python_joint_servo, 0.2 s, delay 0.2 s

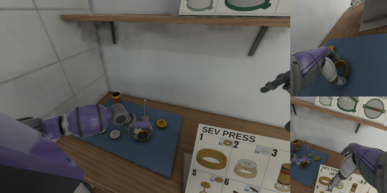R joints 113 53 -64 126 87 -82 73, 395 -75 425, -6 33 -94, 98 18 0, 72, tips 15 -12 123, 15 106 124, 6 44 75, -10 40 66. L joints 30 61 -37 105 56 -44 2, 434 266 24, 0 0 -100, -87 50 0, 59, tips 15 -10 124, 24 -84 125, 6 -83 125, -10 -43 56. Torso joints 511. Base. Camera 110 47 571, 68 43 -59, 54 -84 0
right.servo_j([1.977, 0.916, -1.118, 2.197, 1.522, -1.433, 1.268])
right.gripper.move(0.072)
right.move_thumb(0.015, -0.012, 0.123)
right.move_index(0.015, 0.106, 0.124)
right.move_middle(0.006, 0.044, 0.075)
right.move_ring(-0.010, 0.040, 0.066)
left.servo_j([0.520, 1.063, -0.647, 1.837, 0.984, -0.765, 0.034])
left.gripper.move(0.059)
left.move_thumb(0.015, -0.010, 0.124)
left.move_index(0.024, -0.084, 0.125)
left.move_middle(0.006, -0.083, 0.125)
left.move_ring(-0.010, -0.043, 0.056)
torso.move(0.511)
base.move(0.000, 0.000, 0.000)

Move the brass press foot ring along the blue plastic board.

right.move_middle(0.006, 0.043, 0.075)
left.servo_j([0.527, 1.083, -0.637, 1.864, 0.996, -0.784, 0.047])
left.gripper.move(0.074)
left.move_thumb(0.015, -0.002, 0.124)
left.move_index(0.024, -0.091, 0.125)
left.move_middle(0.006, -0.090, 0.125)
left.move_ring(-0.010, -0.041, 0.061)
